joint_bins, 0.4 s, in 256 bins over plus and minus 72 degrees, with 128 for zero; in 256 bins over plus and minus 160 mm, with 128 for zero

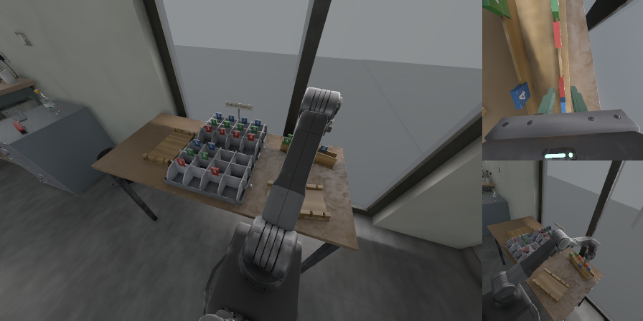R joints 7 67 37 0 76 -86, 763 -155 88, 0 0 -100, 98 -19 0, 31. Torso joints 448. Base. Head 19 46. Camera -91 26 691, 66 23 -72, 33 -95 0

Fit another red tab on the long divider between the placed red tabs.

128 131 130 128 122 128 73 128 128 128 128 128 128
